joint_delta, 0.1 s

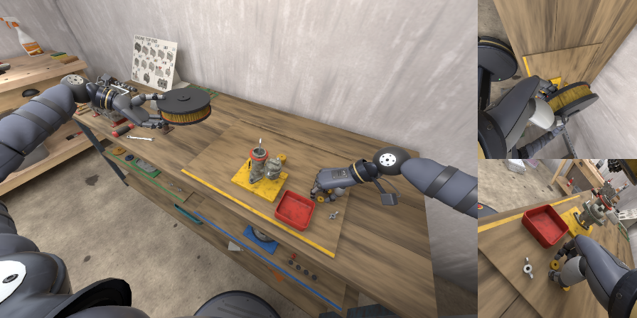R joints 78 53 -92 97 112 -55 -56, 494 -171 29, 0 0 -100, 1 100 0, 14, tips 15 26 124, 15 67 126, 7 43 65, -10 42 58, -22 41 53. L joints 61 73 -51 77 139 -77 107, 565 366 256, 33 -93 17, -6 16 99, 42, tips 15 -19 124, 21 -76 125, 4 -76 125, -13 -75 122, -28 -72 109. Torso joints 648. Base. Camera 129 20 540, 67 17 -72, 24 -97 0

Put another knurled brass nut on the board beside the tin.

R502501501502500499501500t500500500i500499500m500499505r500499504l501498504 L498501501501505502498485t498478494i500512498m501509497r501503500l500501500
